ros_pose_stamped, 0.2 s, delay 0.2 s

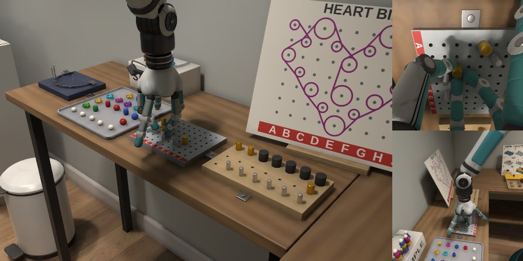R 625 105 840, 0 -1 -100, 59 -80 1, 18, tips 0 -17 147, 103 -33 138, 10 13 147, -11 13 147, -105 -34 136. Base. Camera 53 -538 1280, 64 60 -47, 68 -73 -1
pose: {position: {x: 0.6246, y: 0.1053, z: 0.8395}, orientation: {x: 0.950, y: 0.313, z: 0.001, w: 0.003}}
gripper: {position: 0.0178}
thumb: {thumb_x: 0.0000, thumb_y: -0.0171, thumb_z: 0.1472}
index: {index_x: 0.1029, index_y: -0.0330, index_z: 0.1379}
middle: {middle_x: 0.0105, middle_y: 0.0130, middle_z: 0.1471}
ring: {ring_x: -0.0107, ring_y: 0.0130, ring_z: 0.1471}
little: {little_x: -0.1049, little_y: -0.0344, little_z: 0.1362}
base: {forward: 0.0000, left: 0.0000, turn_left: 0.000}

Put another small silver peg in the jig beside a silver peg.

pose: {position: {x: 0.6200, y: 0.0573, z: 0.8636}, orientation: {x: 0.930, y: 0.368, z: -0.001, w: 0.000}}
gripper: {position: 0.0170}
thumb: {thumb_x: 0.0000, thumb_y: -0.0162, thumb_z: 0.1471}
index: {index_x: 0.1103, index_y: -0.0361, index_z: 0.1311}
middle: {middle_x: 0.0105, middle_y: 0.0138, middle_z: 0.1471}
ring: {ring_x: -0.0097, ring_y: 0.0131, ring_z: 0.1471}
little: {little_x: -0.1106, little_y: -0.0357, little_z: 0.1314}
base: {forward: -0.0001, left: 0.0000, turn_left: 0.000}
